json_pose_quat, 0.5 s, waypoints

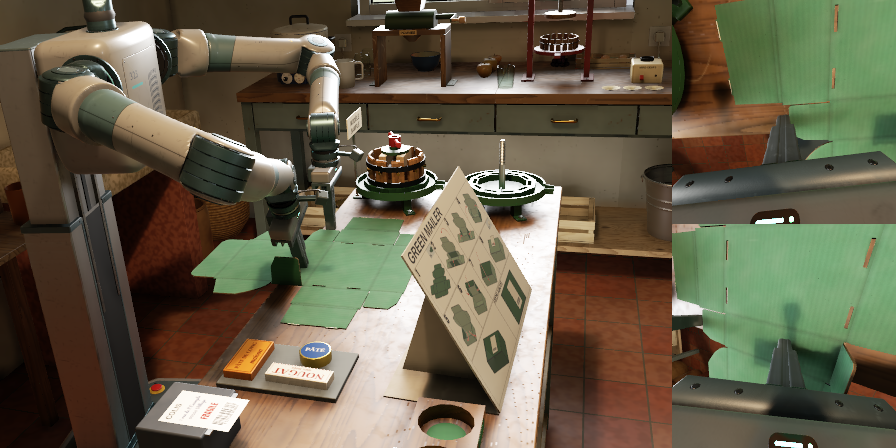R 459 -66 16, 6 37 -93, -14 -92 -37, 0. L 496 155 12, 0 2 -100, -10 -100 -2, 0. Base. Camera 783 -1561 747, -14 91 -39, 99 13 -7
{"right": {"position": [0.459, -0.066, 0.016], "rotation": [0.190, -0.979, 0.077, -0.017], "gripper": 0.000}, "left": {"position": [0.496, 0.155, 0.012], "rotation": [0.008, -0.999, 0.049, 0.002], "gripper": 0.000}, "base": [0.000, 0.000, 0.000]}

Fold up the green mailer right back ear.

{"right": {"position": [0.460, -0.065, 0.011], "rotation": [0.191, -0.978, 0.077, -0.015]}, "left": {"position": [0.498, 0.143, 0.031], "rotation": [-0.049, -0.982, 0.089, 0.159]}, "base": [0.000, 0.000, -0.001]}
